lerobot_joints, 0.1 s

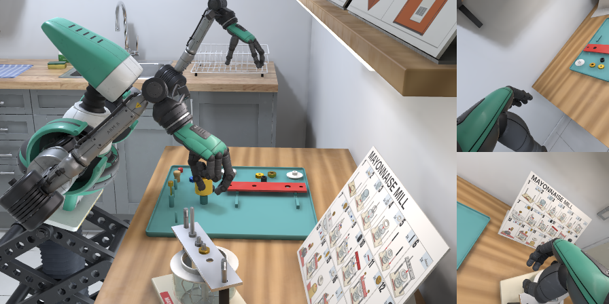R joints 133 86 -75 104 82 -96 28, 487 -455 202, 1 -1 -100, 97 -25 1, 23, tips 15 28 124, 24 66 125, 6 66 125, -10 40 66, -21 39 59. L joints 118 58 -40 76 82 -112 -3, 529 395 293, 0 1 -100, -94 34 1, 96, tips 15 12 123, 21 -106 124, 4 -106 125, -13 -107 122, -28 -104 102. Torso joints 119. Base. Camera 575 -1439 640, -5 94 -35, 100 5 0
{"right_j1.pos": 132.9, "right_j2.pos": 86.4, "right_j3.pos": -75.1, "right_j4.pos": 103.7, "right_j5.pos": 81.6, "right_j6.pos": -96.1, "right_j7.pos": 27.7, "right_grip.pos": 23, "right_thumb_x.pos": 15.1, "right_thumb_y.pos": 28.3, "right_thumb_z.pos": 124.0, "right_index_x.pos": 23.7, "right_index_y.pos": 66.0, "right_index_z.pos": 125.1, "right_middle_x.pos": 6.2, "right_middle_y.pos": 65.6, "right_middle_z.pos": 125.0, "right_ring_x.pos": -9.5, "right_ring_y.pos": 40.0, "right_ring_z.pos": 65.7, "right_little_x.pos": -21.3, "right_little_y.pos": 39.2, "right_little_z.pos": 59.5, "left_j1.pos": 118.0, "left_j2.pos": 58.2, "left_j3.pos": -40.0, "left_j4.pos": 76.5, "left_j5.pos": 81.6, "left_j6.pos": -111.9, "left_j7.pos": -3.4, "left_grip.pos": 100, "left_thumb_x.pos": 15.1, "left_thumb_y.pos": 12.0, "left_thumb_z.pos": 123.1, "left_index_x.pos": 21.1, "left_index_y.pos": -105.7, "left_index_z.pos": 124.2, "left_middle_x.pos": 4.0, "left_middle_y.pos": -106.2, "left_middle_z.pos": 125.3, "left_ring_x.pos": -12.5, "left_ring_y.pos": -106.9, "left_ring_z.pos": 121.5, "left_little_x.pos": -28.1, "left_little_y.pos": -104.4, "left_little_z.pos": 102.2, "t1.pos": 119.2, "forward.pos": 0.0, "left.pos": 0.0, "turn_left.pos": 0.0}

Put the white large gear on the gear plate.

{"right_j1.pos": 130.7, "right_j2.pos": 84.6, "right_j3.pos": -74.5, "right_j4.pos": 111.4, "right_j5.pos": 82.4, "right_j6.pos": -95.9, "right_j7.pos": 37.3, "right_grip.pos": 24, "right_thumb_x.pos": 15.2, "right_thumb_y.pos": 28.1, "right_thumb_z.pos": 124.0, "right_index_x.pos": 23.7, "right_index_y.pos": 66.1, "right_index_z.pos": 125.1, "right_middle_x.pos": 6.2, "right_middle_y.pos": 65.8, "right_middle_z.pos": 124.8, "right_ring_x.pos": -9.6, "right_ring_y.pos": 40.1, "right_ring_z.pos": 65.3, "right_little_x.pos": -21.0, "right_little_y.pos": 39.3, "right_little_z.pos": 59.1, "left_j1.pos": 118.0, "left_j2.pos": 58.2, "left_j3.pos": -40.0, "left_j4.pos": 76.5, "left_j5.pos": 81.6, "left_j6.pos": -111.8, "left_j7.pos": -3.4, "left_grip.pos": 100, "left_thumb_x.pos": 15.1, "left_thumb_y.pos": 12.0, "left_thumb_z.pos": 123.1, "left_index_x.pos": 21.1, "left_index_y.pos": -105.7, "left_index_z.pos": 124.2, "left_middle_x.pos": 4.0, "left_middle_y.pos": -106.2, "left_middle_z.pos": 125.3, "left_ring_x.pos": -12.5, "left_ring_y.pos": -106.9, "left_ring_z.pos": 121.5, "left_little_x.pos": -28.1, "left_little_y.pos": -104.4, "left_little_z.pos": 102.2, "t1.pos": 119.2, "forward.pos": 0.0, "left.pos": 0.0, "turn_left.pos": 0.0}
